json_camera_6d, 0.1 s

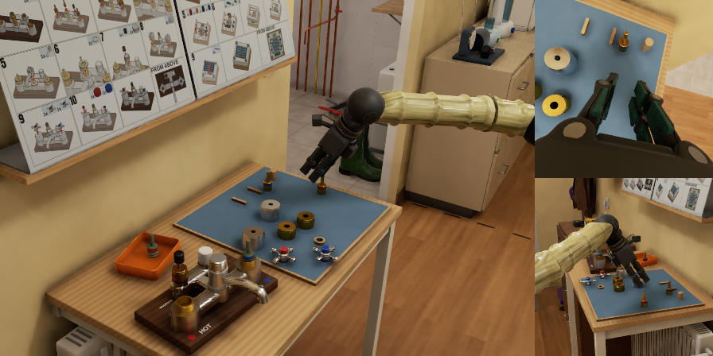R 121 -23 1526, -46 62 64, 55 -37 75, 30. Base. Camera 781, 3 -89 -46
{"arm": {"position": [0.121, -0.023, 1.526], "rotation": [-0.698, -0.694, 0.175, 0.552, -0.366, 0.749], "gripper": 0.030}, "base": [0.000, 0.000, 0.000]}

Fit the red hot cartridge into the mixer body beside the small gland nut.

{"arm": {"position": [0.151, -0.031, 1.545], "rotation": [-0.698, -0.692, 0.185, 0.559, -0.364, 0.745], "gripper": 0.030}, "base": [0.000, 0.000, 0.000]}
